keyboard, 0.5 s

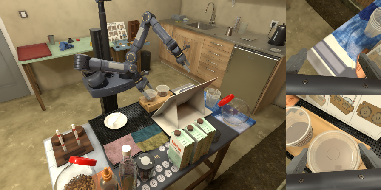R 58 673 967, 62 75 -21, -31 0 -95, 97. L 367 575 1198, 65 74 -14, -21 0 -98, 104. Base. Camera 782, 0 58 82, 100 0 0

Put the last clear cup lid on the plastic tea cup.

R> d1 r10 z11 L> d1
